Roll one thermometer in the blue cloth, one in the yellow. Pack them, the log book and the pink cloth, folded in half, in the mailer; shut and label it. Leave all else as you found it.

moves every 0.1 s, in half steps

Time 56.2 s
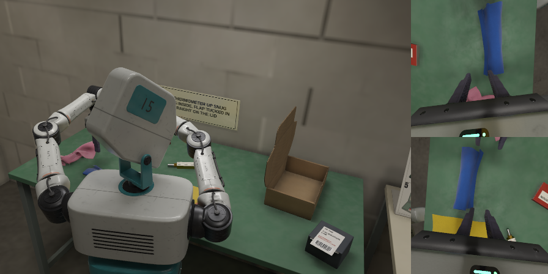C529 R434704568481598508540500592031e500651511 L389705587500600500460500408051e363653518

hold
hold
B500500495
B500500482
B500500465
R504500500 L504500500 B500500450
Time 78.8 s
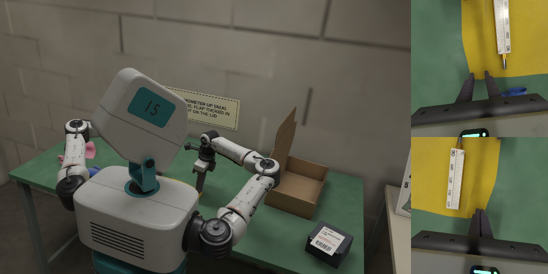C529 R502729546487599505540500592001e558661484 L455727567504600499460500408030e382660540

L501500497502500506500
hold
L499502498
L500504500
L500506500
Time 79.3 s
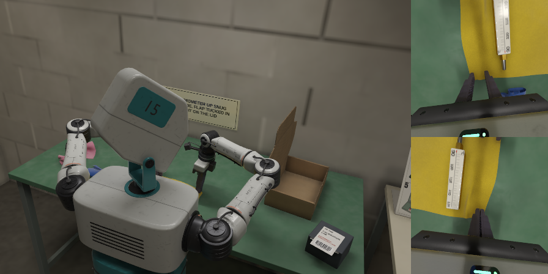C529 R502729546487599505540500592001e558661484 L455727566502600499460500408030e383659540

L500510500
L500512500
L500510500
hold
L500504500
hold
hold
L500504500500500500495
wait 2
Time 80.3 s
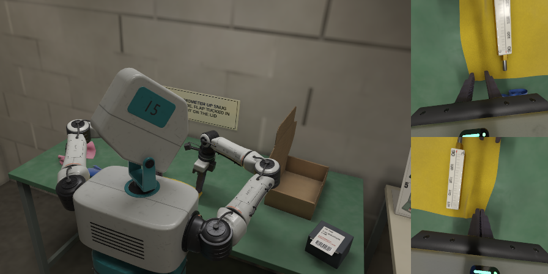C529 R502729546487599505540500592001e558661484 L455729566502600499460500408030e383660540

hold
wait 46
L500504500500500500495
hold
hold
hold
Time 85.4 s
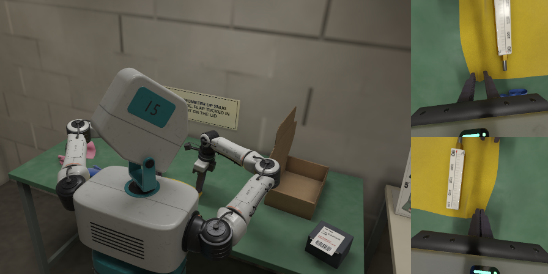C529 R502729546487599505540500592001e558661484 L455729566502600499460500408024e383660540

L501504502500500500497
hold
hold
hold
L500504500500500500495
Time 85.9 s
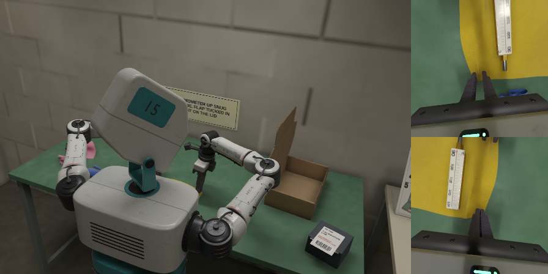C529 R502729546487599505540500592001e558661484 L455729566502600499460500408012e383660540

L499504498
L497504497500500500496
L496504495
L498504494500500500497
L499504496
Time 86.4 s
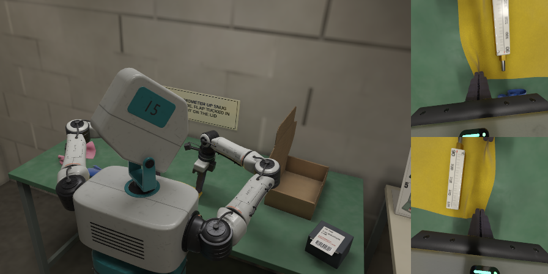C529 R502729546487599505540500592001e558661484 L455729565502600500460501408002e383660540

L499504496
L498504494
L498504494498500501497
L498504494
hold
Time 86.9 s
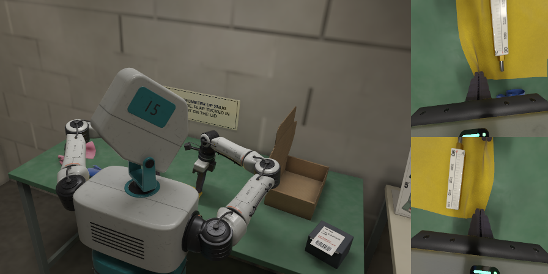C529 R502729546487599505540500592001e558661484 L454729564501600499460500408002e382660540

L499504496500500500504
hold
hold
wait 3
R500500500502500499500 L499500498
R499494498 L499496496500500500500
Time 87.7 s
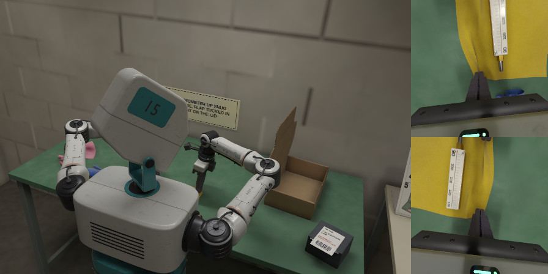C529 R502729546487599506540500592001e558661484 L454729564501600500460500408002e382660540

R498486494502500499500 L499490496504500499500
R495478491504500499500 L498482494
R494474489506500498500 L497478493505500496500
R493472488507500497500 L496476491505500496500
R489474483507500495500 L495478487506500498500
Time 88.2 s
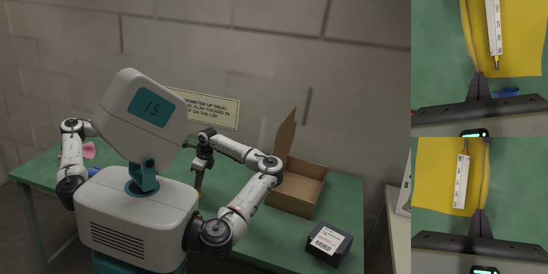C529 R500722543489599511540494592001e559657482 L453724562504600504460505408002e378658538

R488478481505500496500 L494482483507500497500
R489482476506500498500 L491484482507500497500
R488484475507500497500 L491486482507500497500
R488484473507500497500e507474485 L491488482507500497500
R488486473507500497500e505474485 L492488479507500497500
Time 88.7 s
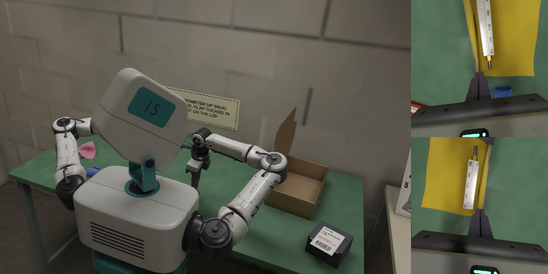C529 R497717537492598518540487591001e561652479 L451720557507599512460514409002e373656536

R489490472509500496500e506482487 L492490479507500495500
R490494474509500495500e507486489 L492494478509500495500
R488498473509500495500e503490492 L489500476509500496500
R488504473509500496500e502490493 L489504476509500496500e476496488
R488508473509500496500e502492495 L489508476509500496500
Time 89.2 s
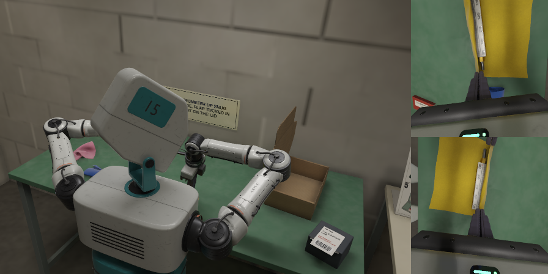C529 R494717529496596527539477589001e562648476 L448719550511597521461523411002e366656533

R488512475509500496500 L489510476509500496500
R489516476509500495500 L489514476509500496500
R492520478509500495500 L490516478509500495500
R490518480507500497500 L491516482507500497500
R492516484506500498500 L492514486506500498500
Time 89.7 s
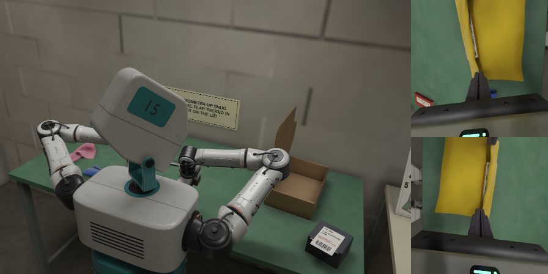C529 R491721523500594535538468587001e562647476 L446723544514595529462532413002e361657530

R496514489504500499500 L496510489504500499500
R497510493504500499500 L497506493504500499500
hold
L499502498
hold
hold
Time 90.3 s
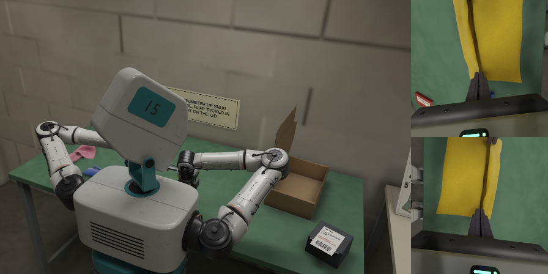C529 R490723522501593537538466586001e561647477 L445724543515594531462534414002e360658529

R500500500500500500510 L500500500500500500510
R500500500500500500505 L500500500500500500504
R499500498500500500508 L500500500500500500508
R499502496 L499500498
R499502496500500500506 L499500496500500500506
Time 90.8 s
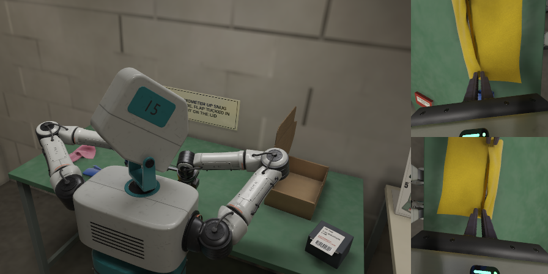C529 R490723521501593537538466586016e561647477 L445724543515594531462534414002e360658529

R499502496
R499502496500500500505 L499498496500500500511
R499502496
R499500496 L499498496
R499498496
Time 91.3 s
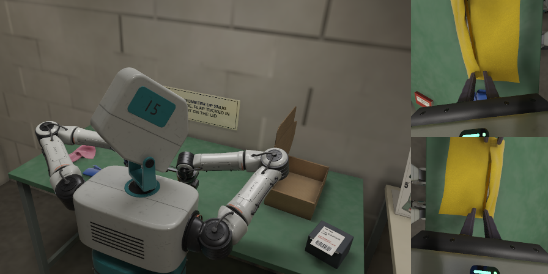C529 R490723520501593537538466586022e561647477 L445724542515594531462534414023e360658529

L499498496
R499498498
R499496496 L499496498
R497494497498500501500 L499494496
R496492495496500501503 L498490494496500501500
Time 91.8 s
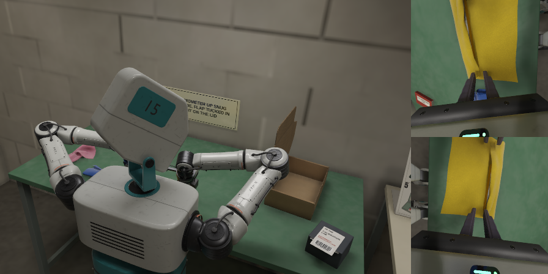C529 R489722519500593536538466586022e561646477 L444723541515594531462534414023e359658529

R496488491494500502500 L495486493494500502500
R496482489493500503504 L494482489491500504503
R491478482487500505500 L494478483487500505500
R489480476481500507500 L491476476484500508505
R487482471480500510500 L486480469480500510500
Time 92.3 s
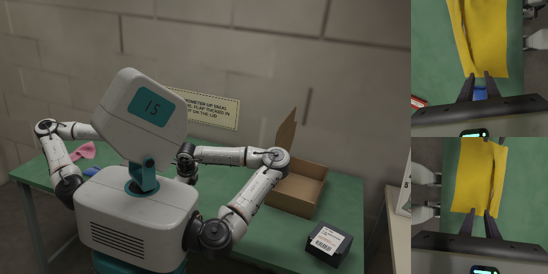C529 R487717514496597525539479590026e561645476 L442717536510598519461522410028e360655529

R484486463476500511504 L485484465476500511500
R484488463476500511500 L485488465476500511500
R486490469480500510500 L485492467478500510503e507490502
R489494476485500506500e500500500 L489494476483500506500
R494498483489500504500 L492496486491500504500
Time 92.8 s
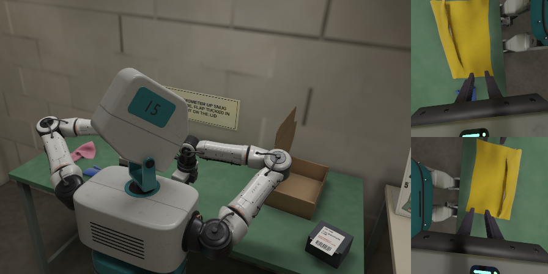C529 R484714506488599507540498592030e562647476 L439714528502600501460502408031e362653529

R497498493
L499500496498500501500
R500500500
hold
hold
R497504499 L500506500
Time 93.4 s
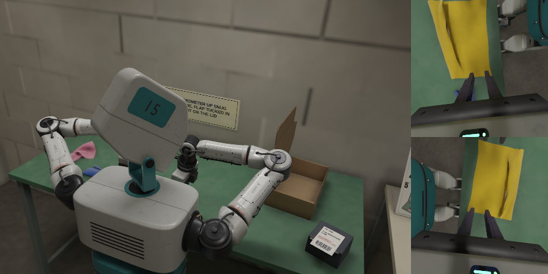C529 R483714506487599506540500592030e563647476 L438714528502600499460500408031e362653529

R497510497 L497510497
R495518493 L493518494
R492524490 L490524491
R489530487 L488530490
R488532485 L485534489
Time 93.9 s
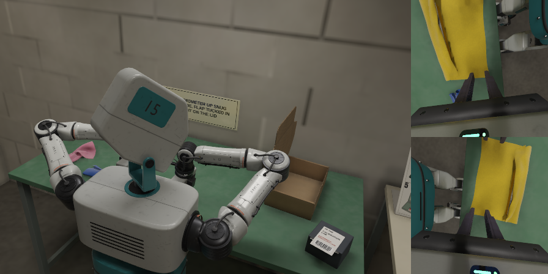C529 R481721503487599506540500592030e562649477 L436721525502600499460500408031e360656529

R489530487 L488532492
R492528490 L491530493
R493524494 L494524496
R497520497 L497520497
R499516498 L499516498
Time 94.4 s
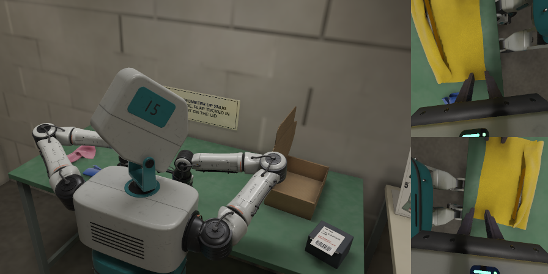C529 R479727501487599506540500592030e561652479 L434728524502600499460500408031e357660528

R500512500 L499514498
R500508500 L500510500
R500506500
L500504500500500500497
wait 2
L500504500500500500509
